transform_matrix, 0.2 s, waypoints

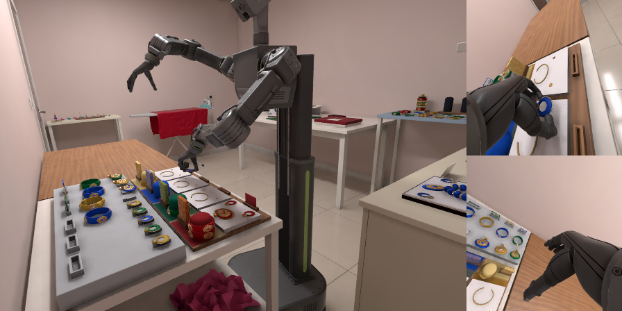R 531 -167 375, 0 0 -100, 100 0 0, 81, tips 13 -10 103, 18 89 104, 3 90 105, -11 90 102, -24 88 86. L 388 -64 10, 0 1 -100, -77 64 0, 20, tips 14 -16 91, 14 -61 92, 6 -36 58, -8 -34 52, -18 -34 47. Base. Camera 554 1036 378, -31 -91 -27, -94 34 -5
right matrix: 0.001 1.000 -0.002 0.531 1.000 -0.001 0.001 -0.167 0.001 -0.002 -1.000 0.375; gripper: 0.081; thumb: 0.013 -0.010 0.103; index: 0.018 0.089 0.104; middle: 0.003 0.090 0.105; ring: -0.011 0.090 0.102; little: -0.024 0.088 0.086
left matrix: -0.639 -0.769 0.003 0.388 -0.769 0.639 0.008 -0.064 -0.008 0.003 -1.000 0.010; gripper: 0.020; thumb: 0.014 -0.016 0.091; index: 0.014 -0.061 0.092; middle: 0.006 -0.036 0.058; ring: -0.008 -0.034 0.052; little: -0.018 -0.034 0.047
base: 0.000 0.000 0.000

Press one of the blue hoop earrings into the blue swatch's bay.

right matrix: 0.001 1.000 -0.003 0.531 1.000 -0.001 0.001 -0.167 0.001 -0.003 -1.000 0.375
left matrix: -0.640 -0.768 0.003 0.386 -0.768 0.640 0.005 -0.065 -0.006 0.001 -1.000 -0.004; gripper: 0.018; thumb: 0.013 -0.017 0.090; index: 0.014 -0.058 0.091
